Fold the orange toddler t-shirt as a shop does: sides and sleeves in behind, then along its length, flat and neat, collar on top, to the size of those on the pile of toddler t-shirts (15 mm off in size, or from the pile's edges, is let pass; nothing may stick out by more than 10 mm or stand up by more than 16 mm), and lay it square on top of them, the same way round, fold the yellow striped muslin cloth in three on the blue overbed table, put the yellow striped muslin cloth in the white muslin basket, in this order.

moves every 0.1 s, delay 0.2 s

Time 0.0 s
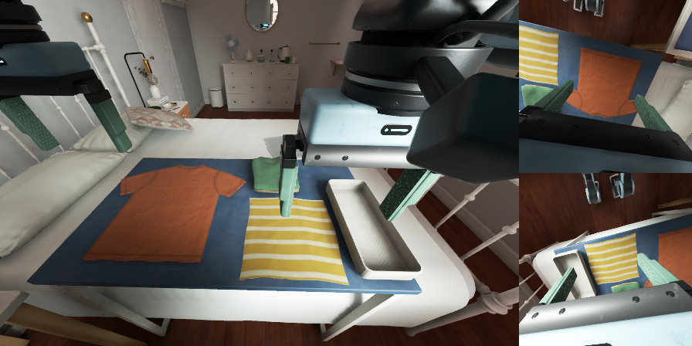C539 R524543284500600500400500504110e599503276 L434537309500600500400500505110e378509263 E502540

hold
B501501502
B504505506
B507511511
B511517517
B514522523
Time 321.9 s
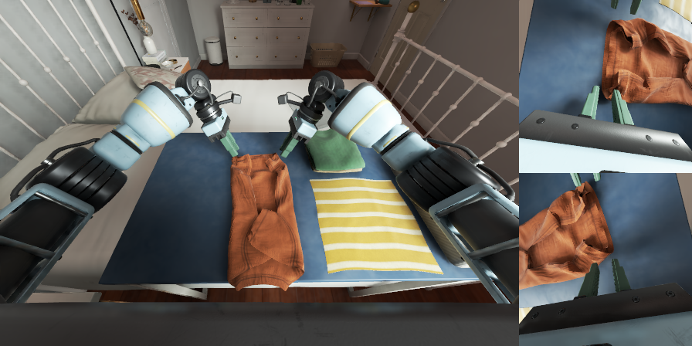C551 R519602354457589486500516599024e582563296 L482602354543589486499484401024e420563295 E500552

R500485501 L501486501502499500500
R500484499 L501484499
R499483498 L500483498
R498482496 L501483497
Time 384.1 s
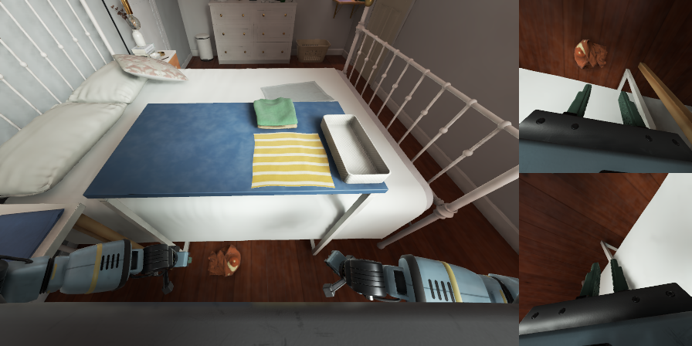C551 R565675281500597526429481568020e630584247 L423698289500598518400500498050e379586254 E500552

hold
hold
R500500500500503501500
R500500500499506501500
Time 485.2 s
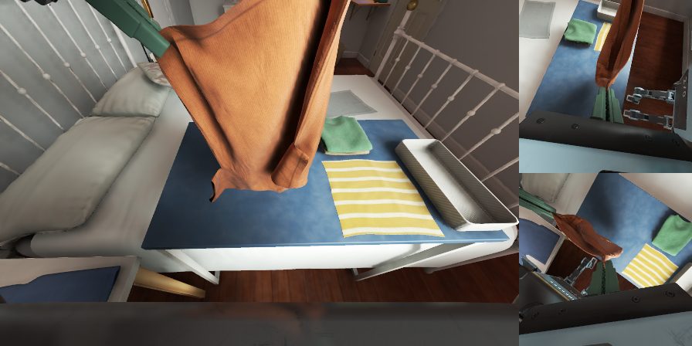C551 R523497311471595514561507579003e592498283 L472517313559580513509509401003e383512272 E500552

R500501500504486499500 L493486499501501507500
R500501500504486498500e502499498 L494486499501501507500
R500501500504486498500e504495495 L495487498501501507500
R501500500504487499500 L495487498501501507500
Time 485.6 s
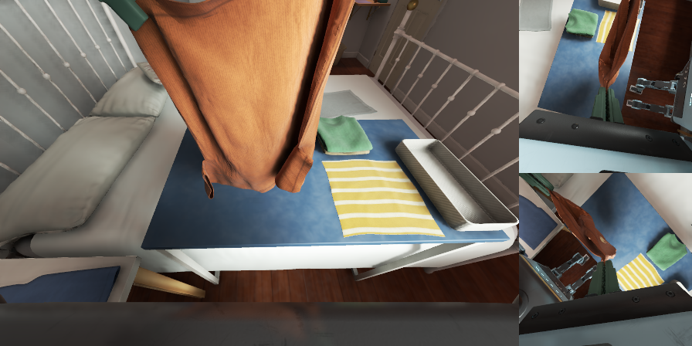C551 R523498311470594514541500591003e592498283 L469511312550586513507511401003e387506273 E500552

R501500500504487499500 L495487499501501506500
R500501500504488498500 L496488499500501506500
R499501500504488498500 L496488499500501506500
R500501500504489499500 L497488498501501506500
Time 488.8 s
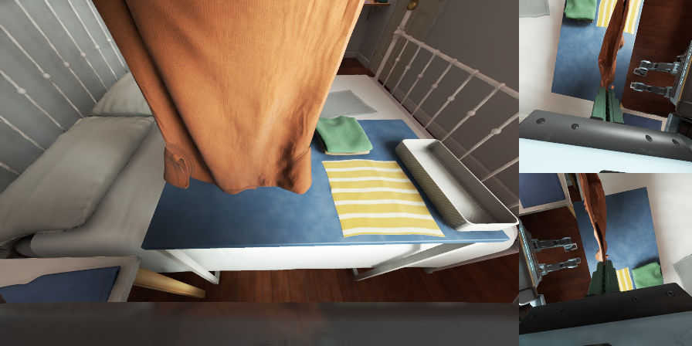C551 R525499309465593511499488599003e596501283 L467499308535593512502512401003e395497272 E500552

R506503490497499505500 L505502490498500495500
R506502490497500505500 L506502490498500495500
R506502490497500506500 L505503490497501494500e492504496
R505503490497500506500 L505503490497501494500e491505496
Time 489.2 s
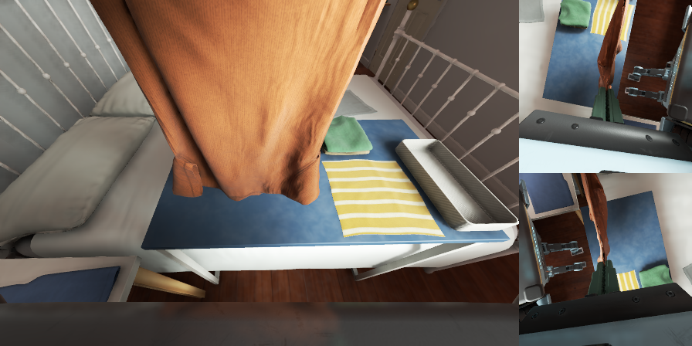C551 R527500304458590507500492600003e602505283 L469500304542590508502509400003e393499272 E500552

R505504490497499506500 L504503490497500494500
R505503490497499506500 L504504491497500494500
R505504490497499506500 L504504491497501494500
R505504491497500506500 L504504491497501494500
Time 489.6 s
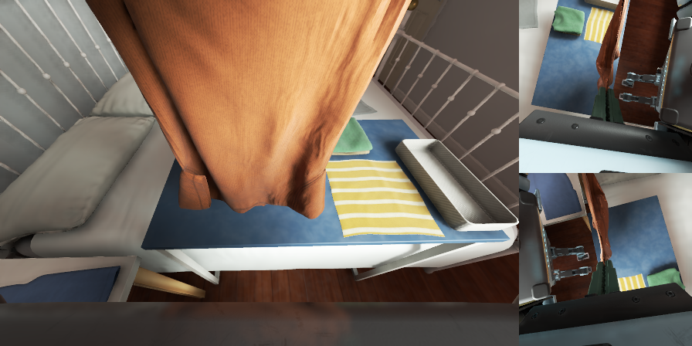C551 R530501300449586503499497600003e608510281 L472501300550586504502504400003e389501271 E500552

R504504491497500506500e514510494 L504505491497501494500
R503505491497499504500e512507494 L503505491498500496500
R503505491 L503505490498500498500
R503506490498500500500 L503506490
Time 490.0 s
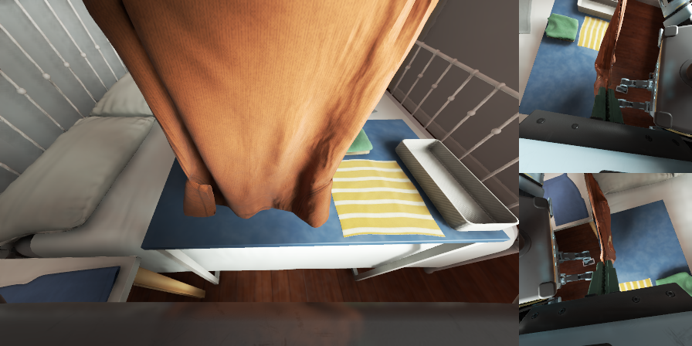C551 R531503296443582499499501600003e613514279 L473503295557582501501500400003e385505270 E500552

R503506490 L503506491498500500500
R503507491498500500500 L502507491498500500500
R503507492498500500500 L502508492498500500500
R502508494498500500500 L502508494498500500500
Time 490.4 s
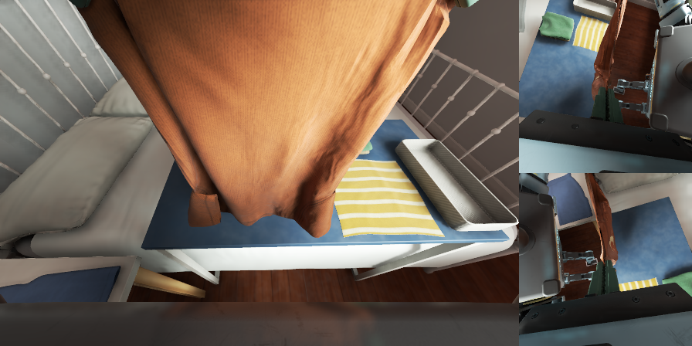C551 R533506292443582497499503600003e616516278 L474506291558582499501498400003e384506269 E500552

R501508495 L501508495
R499508498499500500500 L500508498499500500500
R498509501 L498508501
R495510504 L495509505
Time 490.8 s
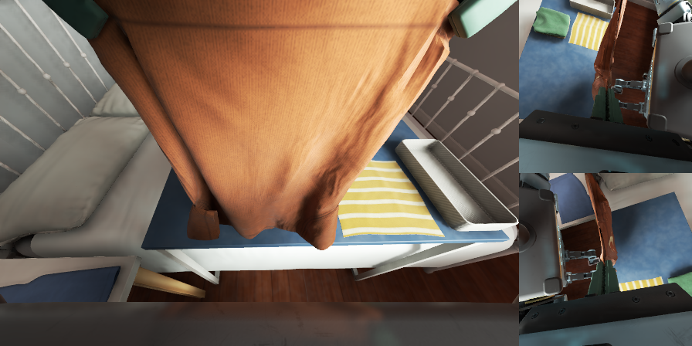C551 R533510289442582495499505600003e618518277 L475510289558582497501495400003e383508269 E500552

R493510507 L493510507
R490510508 L491511508
R489510509 L489511509
R489509509 L489509509
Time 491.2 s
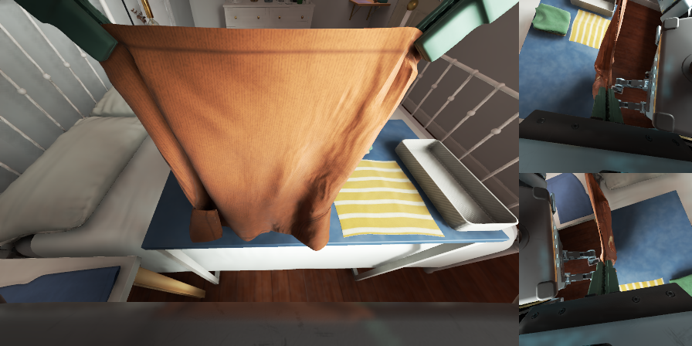C551 R530514292443582495499506600003e617520279 L472514292558581497501495400003e380511269 E500552

R489508509 L489508509
R489507510500500499500 L489507509500500502500
R489506510500500497500 L489506509500500504500
R489505510501500495500 L489505510500500505500
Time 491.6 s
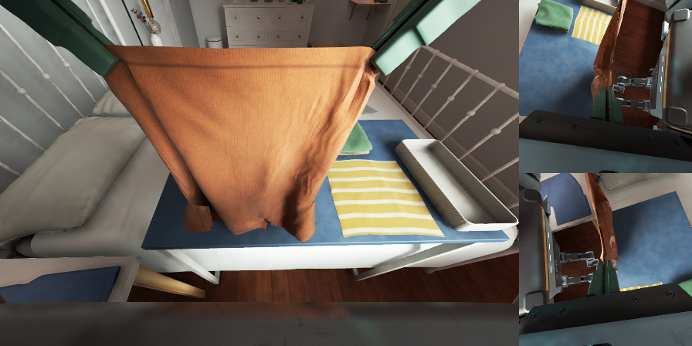C551 R525518296443582495499506600003e614521282 L467518296557582497501495400003e378515268 E500552

R488504509501500495500 L489504510501500505500e501497499
R488504510501500495500 L489504510501501505500e501496499
R489504510501500495500 L489503511501501505500
R491503511501500495500 L490503511501500505500
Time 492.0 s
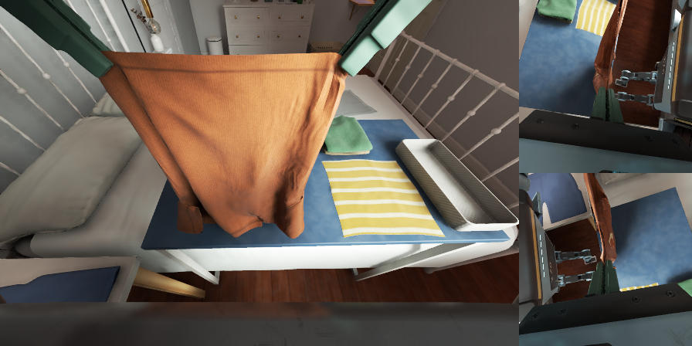C551 R520520300449586495499505600003e607519285 L462520300551586497501496400003e379514268 E500552

R493504511501500495500 L492505511501500505500
R495505511501500495500 L495505511501500505500
R497505511501500495500 L497505511500500505500
R499506511500499495500 L498505511500500505500
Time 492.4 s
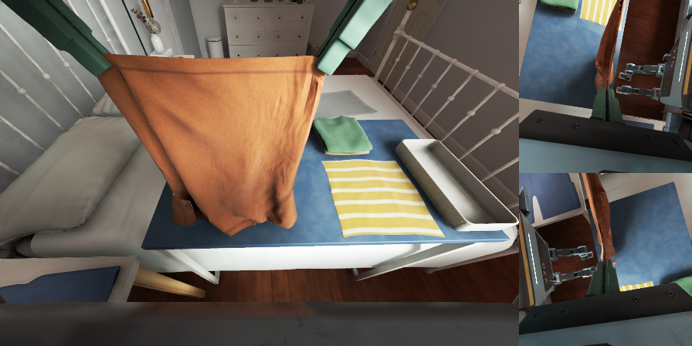C551 R517522305456590497499503600003e601517288 L459522305544590498501497400003e380513269 E500552

R500506511500499495500 L499506511500500505500
R500507512500500496500 L499507511500500505500
R499507511500500496500 L499507511500500504500
R499508511500500496500 L499507512500500504500
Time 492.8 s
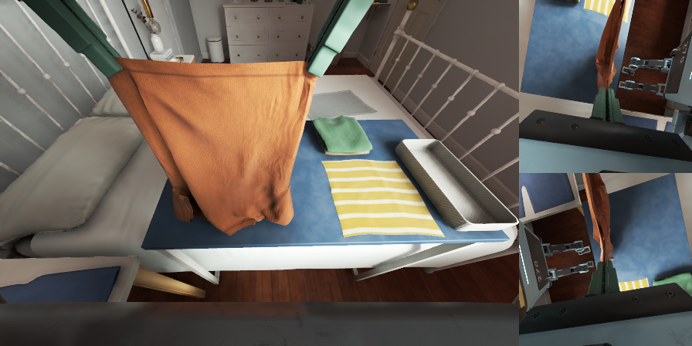C551 R517524310463593497499503600003e597516290 L458524310537593498501497400003e383512272 E500552

R499508511500500496500 L499508512500500504500
R500508511500500496500e494495501 L500508511500500504500
R500508511500500496500e495491499 L500508511500500504500
R500507510500500496500e495492499 L500507511500500504500
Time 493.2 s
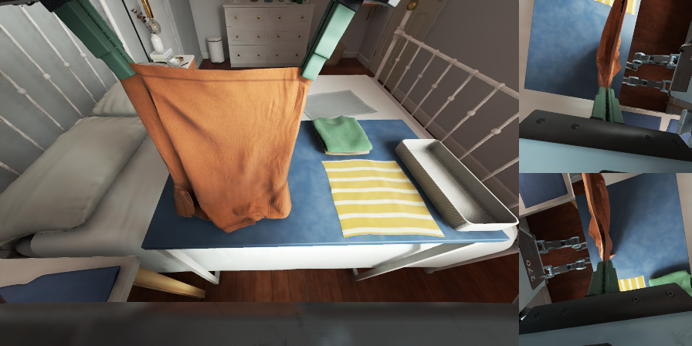C551 R516528315469595496499504600003e594515291 L458528315532595497501497400003e386512275 E500552

R500507511500500496500e494494500 L500508510500500504500
R500508511500500497500 L500508510500500503500
R499507509500500497500 L500507510500500503500
R500505505 L500504506
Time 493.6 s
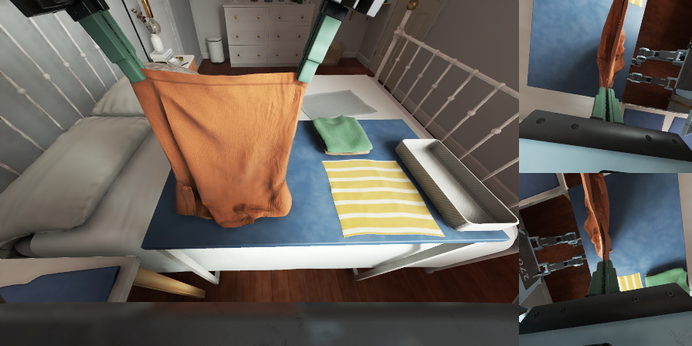C551 R516531320474596496499504600003e592513291 L458531319526596497501497400003e389512278 E500552

R500501502 L500501502500500501500
hold
hold
hold
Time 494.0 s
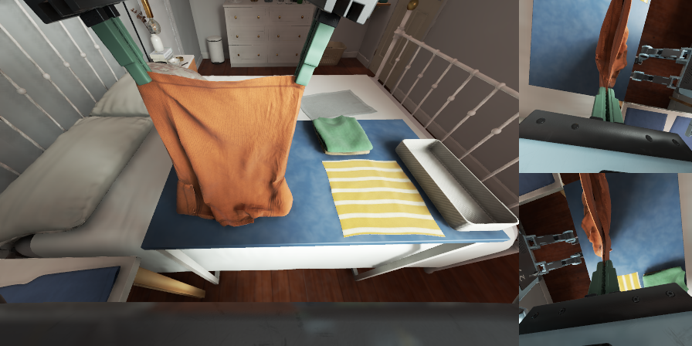C551 R516532321476597496499504600003e591513291 L458532321524597497501497400003e390512279 E500552

hold
hold
hold
hold
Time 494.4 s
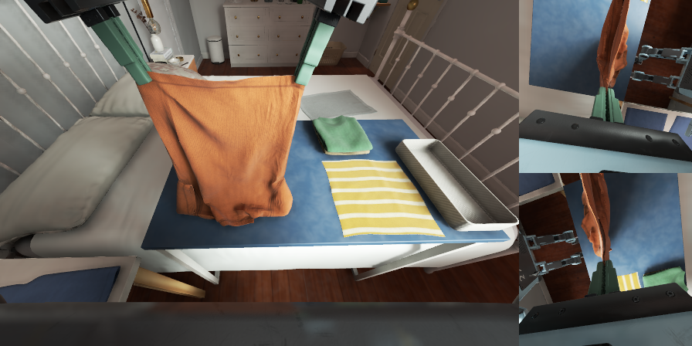C551 R516532321476597496499504600003e591513291 L458532321524597497501497400003e390512278 E500552

hold
hold
hold
hold
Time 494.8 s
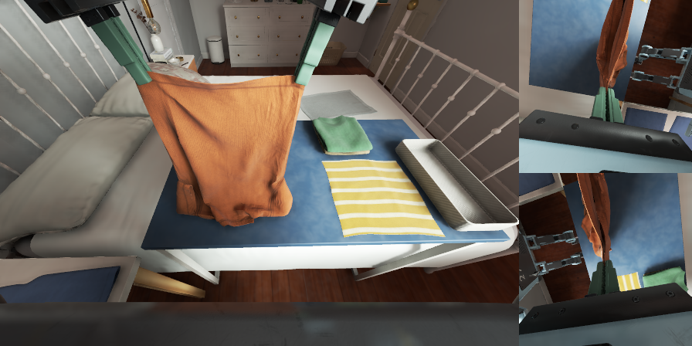C551 R516532321476597496499504600003e591513291 L458532321524597497501497400003e390512278 E500552

hold
R498501501 L497501500
R495502501 L495502501
R493503502 L493503502
R493503502 L493503502
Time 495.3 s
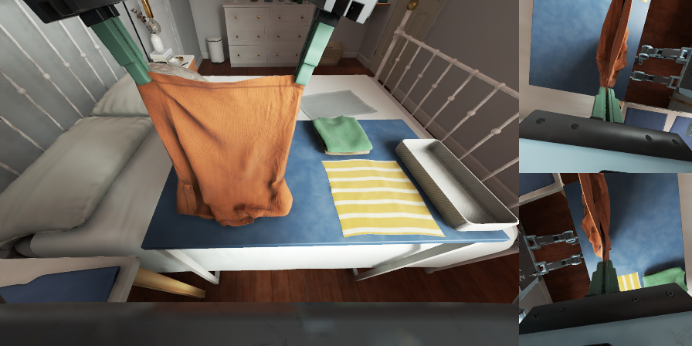C551 R516532321476597496499504600003e590513292 L457532321524597497501497400003e390513278 E500552

R493504502 L492503501
R492504502 L491504501
R491503503 L491504502
R490503503 L491503503499501500500
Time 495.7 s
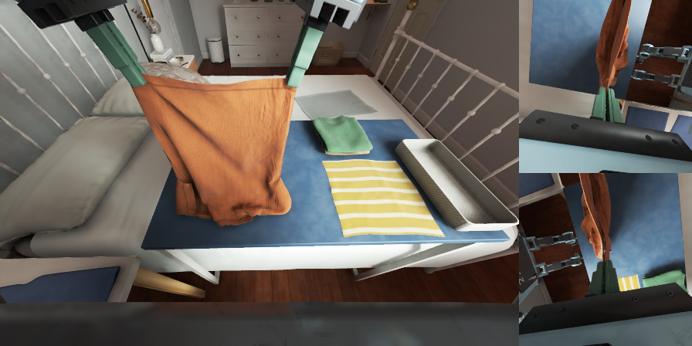C551 R512534322476597496499504600003e587513293 L454534322524597497501497400003e388514277 E500552

R490503503 L490503503e495501496
R490503503 L490503502500500500500e494500495
R489503502 L490503502
R490503502 L489503503
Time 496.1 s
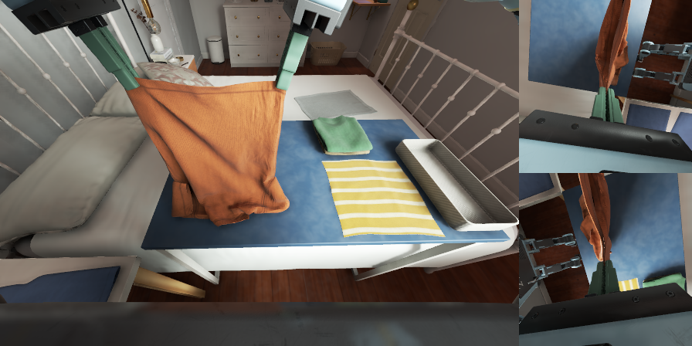C551 R508535323476597496499504600003e584514294 L449535323524597496500496400003e386515276 E500552

R490503503 L489503503
R490503503 L490502503
R490502503 L491502503
R491501503 L491502503
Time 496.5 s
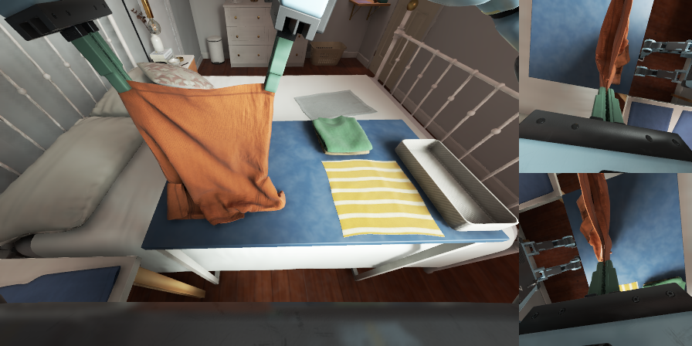C551 R504537324476597496499504600003e580514295 L445537324524597497500496400003e384517275 E500552

R492501503 L491501503
R492502502 L492501502
R493502502 L494501502
R494501502 L494501502
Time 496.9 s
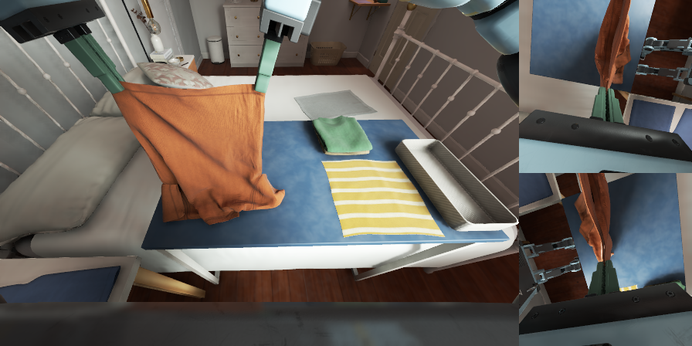C551 R500537326476597496499504600003e576514295 L441537325524597497501496400003e382517274 E500552

hold
hold
hold
hold
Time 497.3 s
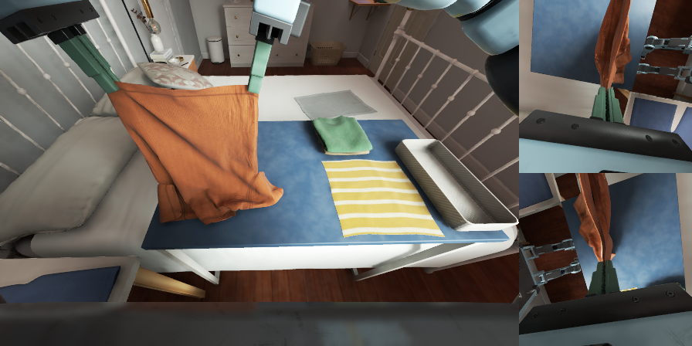C551 R498538326476597496499504600003e575514296 L439538326524597497501496400003e382518273 E500552

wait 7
R500500499
R500500498 L500500498 B502500500
R500500496 L500500496 B504500500
R500500495 L500500495 B505500500
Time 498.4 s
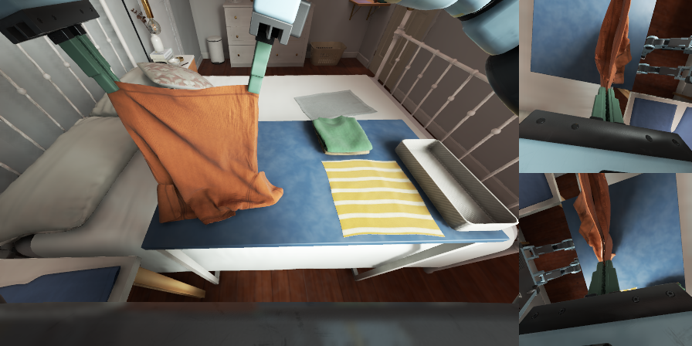C551 R498538326476597496499504600003e575514296 L439538326524597497501496400003e382518273 E500552

R500500493 L500500493 B507500500
R500499491 L500500491 B509500500
R500500490 L500500490 B510500500
R500500489 L500501489 B511500500
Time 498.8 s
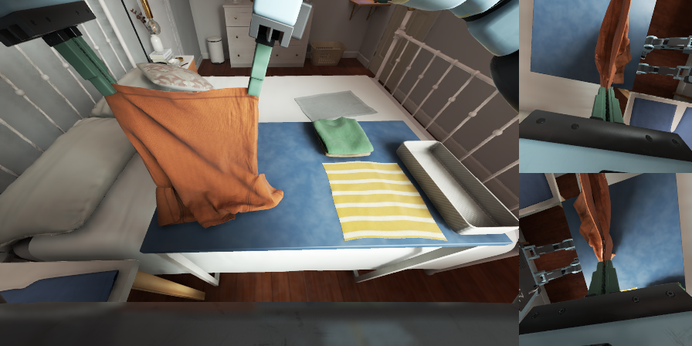C551 R498538323476597497499503600003e576514295 L439538322524597497501497400003e380518272 E500552

R500500487 L500500487 B513500500
R500500486 L500500487 B514500501
R500500487 L500500487 B515500501
R500500486 L500500485 B515500500
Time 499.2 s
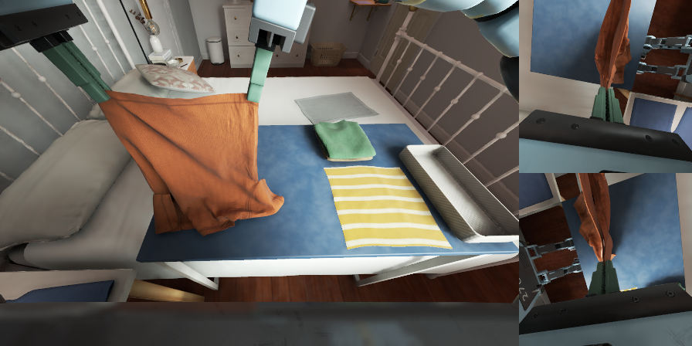C551 R498538317476597496499503600003e578514295 L439538317524597497501497400003e377519269 E500552

R500500484 L500500484e493497490 B516500500
R500500483 L500500484e493498490 B516500500
R500500484 L500499484 B516500500
R500500485 L500500484 B516500500
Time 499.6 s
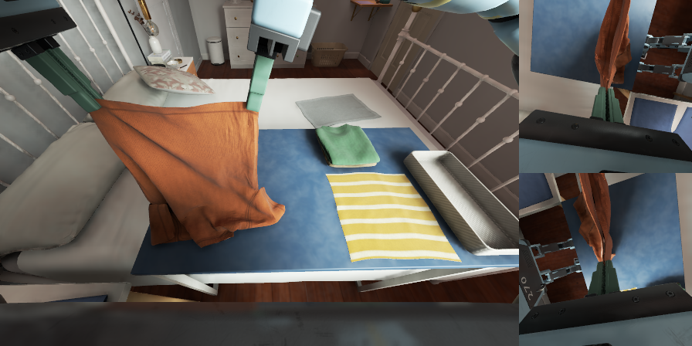C551 R498537310476597496499503600003e580513294 L439538310524597497501497400003e374518265 E500552

R500500484 L500500484 B516500500
R500500485e505495497 L500500485 B516500500
R501500486 L500500486 B515500500
R500500486 L500500486 B514500501
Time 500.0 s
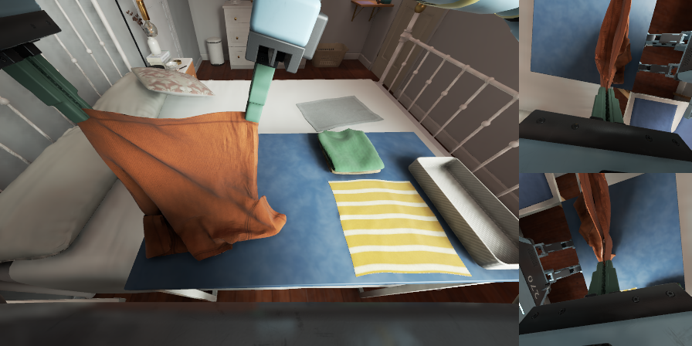C551 R498537304476597496499504600003e582512293 L439538303525597497501496400003e372519262 E500552

R500500487 L500500487 B513500501
R500499488 L500500488 B512500500
R500499490 L500500490 B510500500
R500500491 L500500491 B509500500
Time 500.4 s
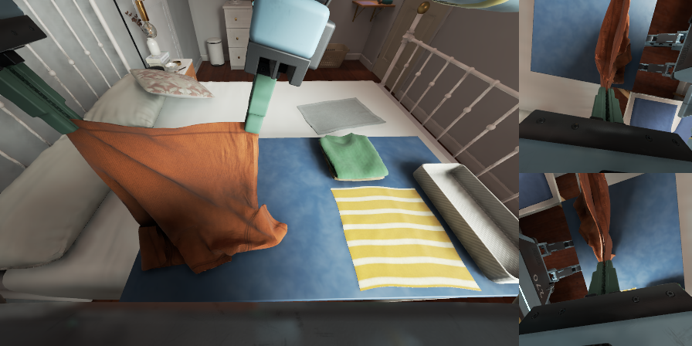C551 R498538298476597496499504600003e583511293 L439538298525597497501496400003e370520259 E500552

R500500492 L500499492 B507500500
R500500494 L500499494 B506500500
R500500496 L500500496 B504500500
R500500498
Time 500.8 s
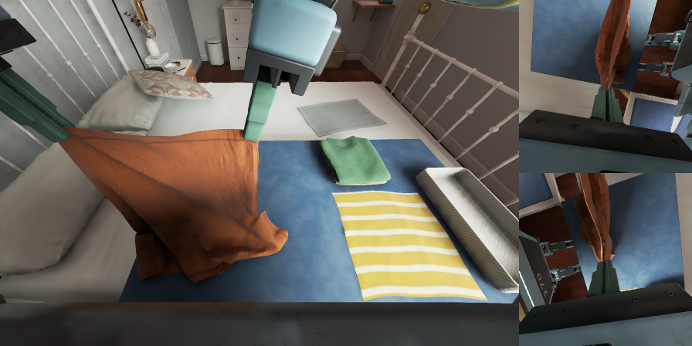C551 R498538295476597496499504600003e584511292 L440537294525597496501496400003e369520258 E500552

hold
hold
hold
hold
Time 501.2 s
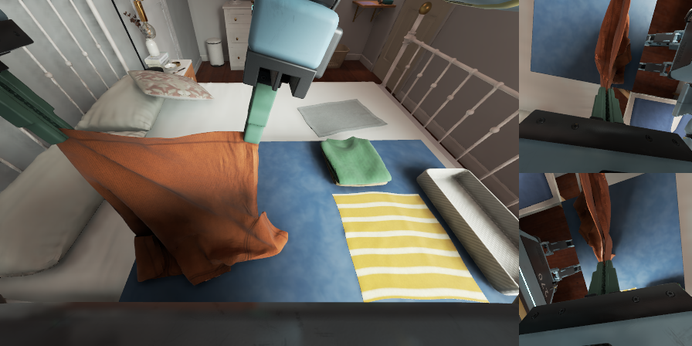C551 R498538294476597496499504600003e584511293 L439538294525597496501496400003e369520258 E500552

hold
hold
hold
hold
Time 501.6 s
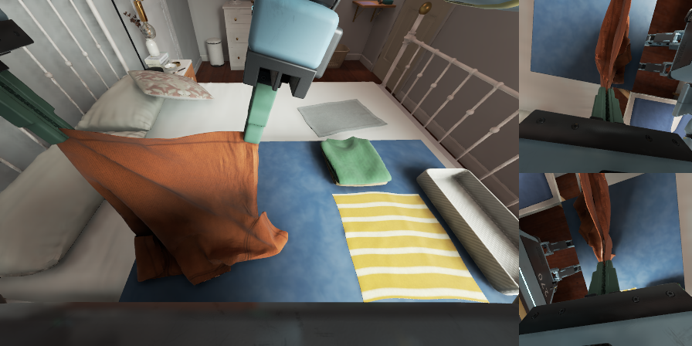C551 R498538294476597496499504600003e584511293 L439538294525597496501496400003e369520258 E500552

hold
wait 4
R500501505 L500501505
R500503511 L500503511
R501504515 L501504515
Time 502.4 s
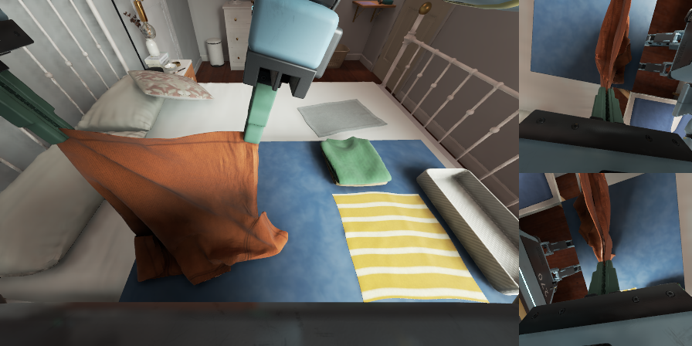C551 R498538294476597496499504600003e584511293 L439538294525597497501496400003e369520258 E500552

R501504516499500499500 L501504516499500501500
R502505517 L501504517
R502506518 L502506517
R503507519 L502507518500500501500
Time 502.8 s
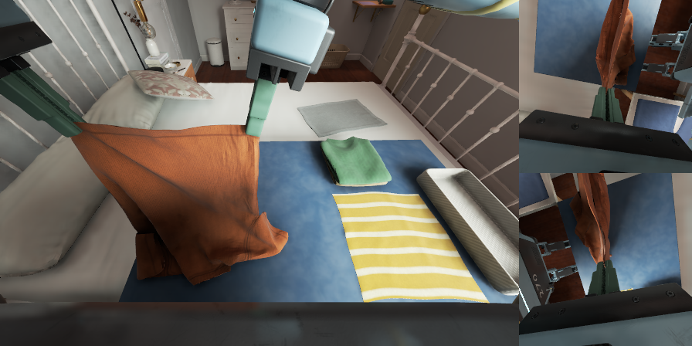C551 R498539301476597495499505600003e583513294 L440539301524597496501495400003e372520262 E500552

R503507519500500499500 L503507520
R504508520 L503508521
R504509520 L504509520
R506511521 L505510521500500501500e509498510
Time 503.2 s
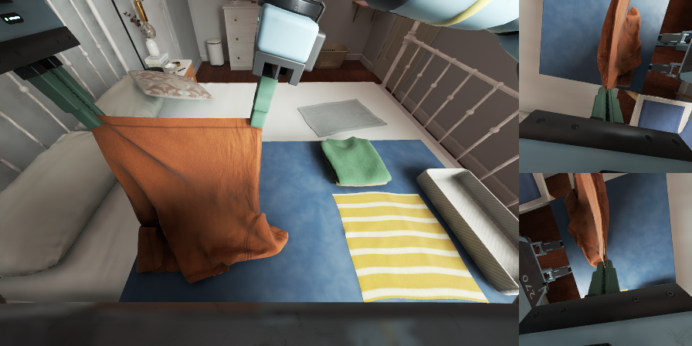C551 R500542309477597495499505600003e582516295 L441542309523597495500495400003e375521267 E500552

R508512521 L507511521
R510513522 L509513522500500500500
R511514522 L511515522
R512516522 L512516523
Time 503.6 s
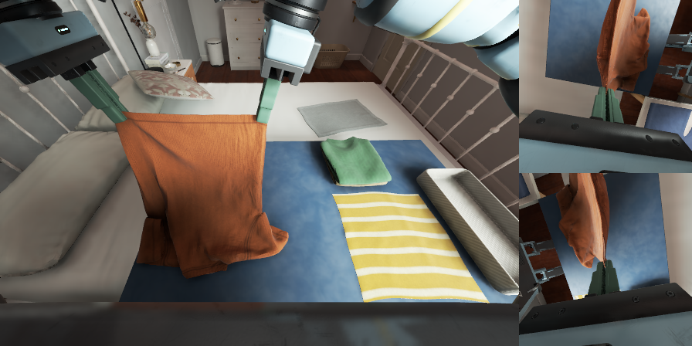C551 R502547318477597495499505600003e583520296 L443547318522597495500495400003e379521272 E500552

R512517522 L513516522
R512517522499501500500 L512517522
R511518522 L511519522
R510520521 L510520521499500500500
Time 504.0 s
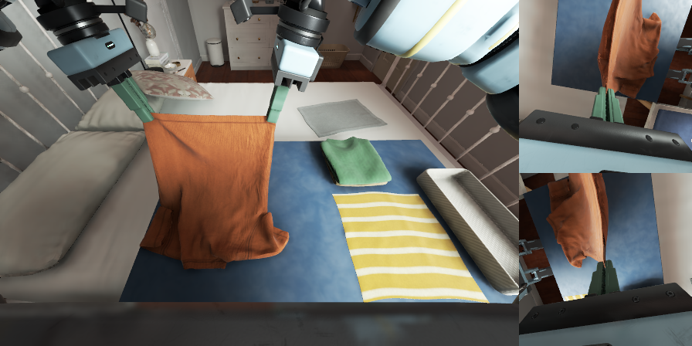C551 R508554328477597495499505600003e585524296 L449554328522597495500495400003e385524279 E500552

R509520520 L509519520
R509520520499500499500 L508520520
R508521520 L508521520499500501500
R507522519 L508522520
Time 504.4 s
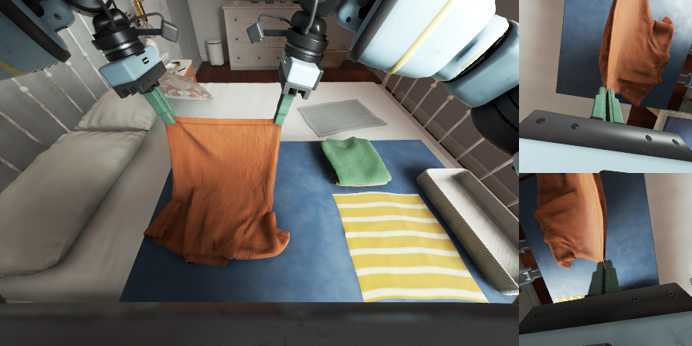C551 R512563337477597494500506600003e584529297 L453562337522597494500493400003e392527284 E500552

R507522519499500500500 L507522519499500500500
R506523518 L506522518
R505523517499500500500 L505523517499500500500
R504522516499500499500 L504522517499499501500
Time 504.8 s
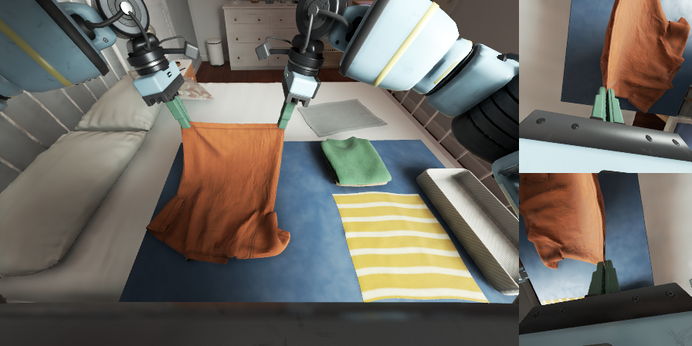C551 R515572346478597492500508600003e582534299 L456572346522597492500492400003e399532289 E500552

R504522516 L503522516
R502522515499500500500 L502521515499500500500
R502521515499500500500 L501521514
R501520514 L501520514
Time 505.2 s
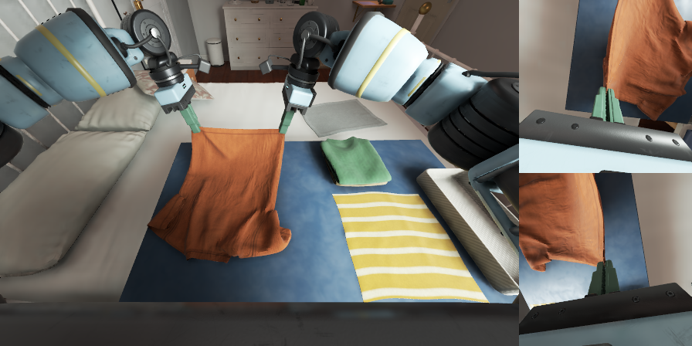C551 R517582353479597490500510600003e577538300 L457582353521597491501490400003e406536293 E500552

R501520513499500500500 L501520514499500500500
R500519512 L501519512
R500519510499500500500 L500519510
R501518508 L500518509499500500500
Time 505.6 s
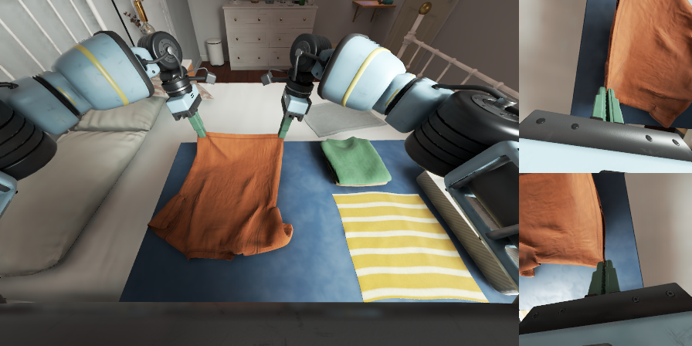C551 R517591359479597489500512599003e570542301 L458591359521597489500488401003e413540296 E500552

R500517507499500500500 L500517508
R500517506 L500516506
R500516505 L500515505
R500514504500500500500 L500514503499500500500
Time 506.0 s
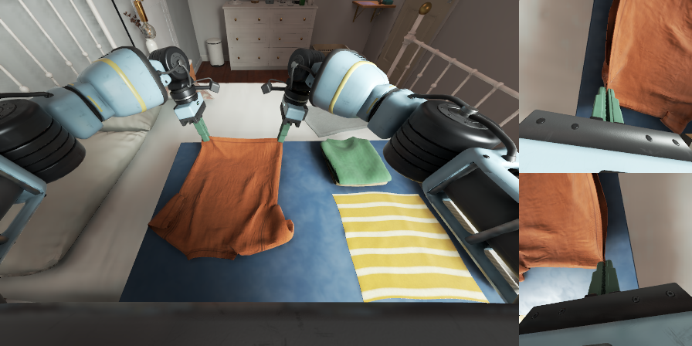C551 R517599362479597487499513599003e563546301 L458599362521597487500487401003e418544297 E500552

R500512503499500500500 L501513502
R500508502 L500508502
hold
hold
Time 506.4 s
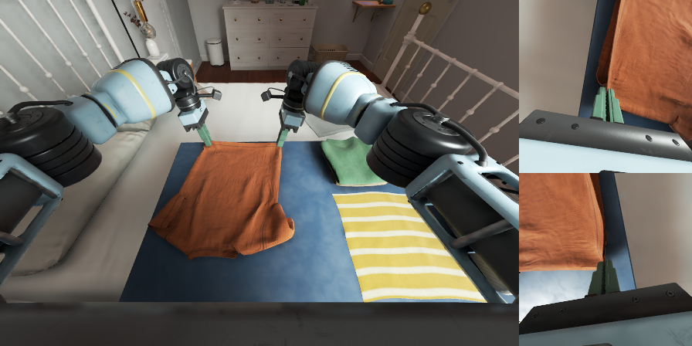C551 R517604364479597486499514599003e558548300 L458604364521597486500486401003e422546298 E500552

hold
hold
hold
R500499500500500500531 L500500500500500500531
R500499501501500500500 L500499501501500500500
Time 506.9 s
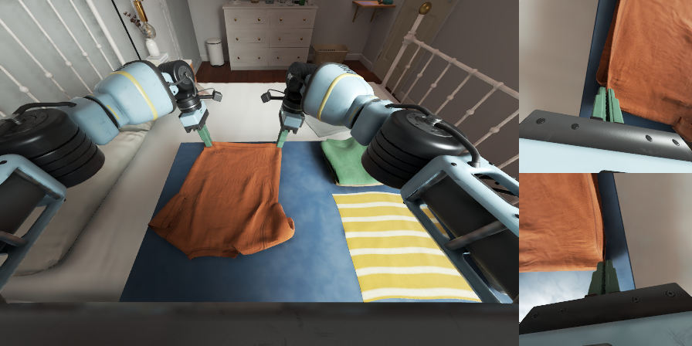C551 R517605364479597486499514599003e558548300 L458605364521597487500486401003e422546298 E500552

R500500502503500500500 L500499503503500500500
R500500503504500499500 L500499504504500500500
R500499504504500500500 L500499504504500500500
R500498505504500500500 L500499504504500500500
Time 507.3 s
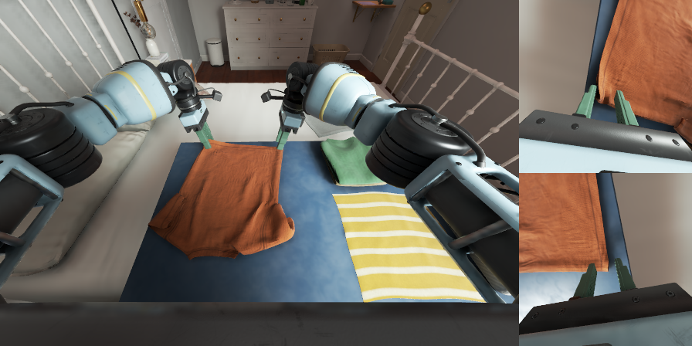C551 R517604365479597490499510599034e561548300 L458604365521597490500490401034e420546298 E500552

R500498505504500500500 L500498504504500500500
R499498504505500500500 L500498504504500501500
R500497505505500500500 L500497505505500501500
R501494506506500500500 L500494506507500500500
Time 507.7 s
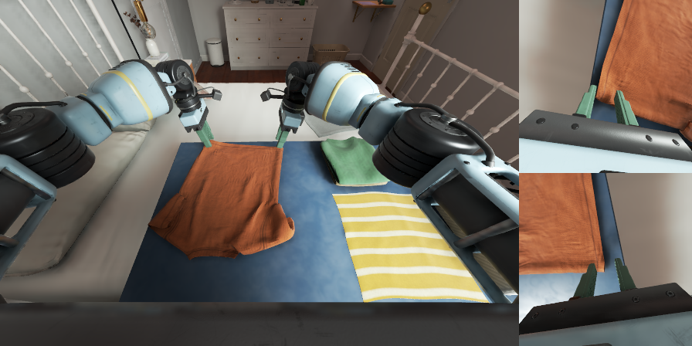C551 R517604367479598496499504600034e564547300 L458604367520598496500496400034e418546297 E500552

R500492506508500500500 L499492506508500500500e486492496
R500490505508500500500 L499490505508500500500
R500488503507499500500 L500489502507501500500
R500486499505495498500 L499487498505505501500
